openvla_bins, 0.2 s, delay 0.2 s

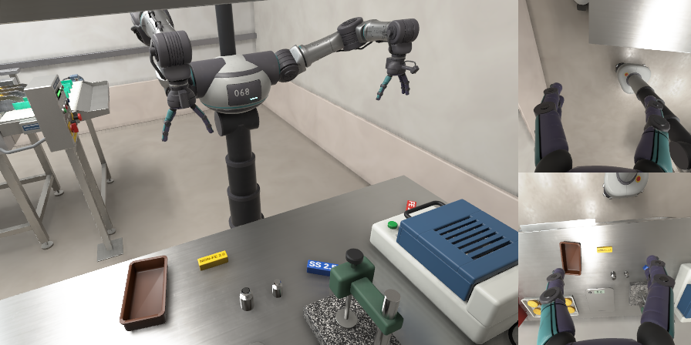R -155 -87 701, 6 85 52, 92 -24 30, 83, tips 0 -50 96, 8 49 97, -8 49 97. L 394 -232 956, 6 85 52, -92 24 -30, 83, tips 0 50 96, 8 -49 97, -8 -49 97. Camera 593, -6 -85 -52

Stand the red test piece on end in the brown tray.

129 144 137 128 128 128 255 128 128 128 128 128 128 128 128 128 129 144 137 128 128 128 255 128 128 128 128 128 128 128 128 128
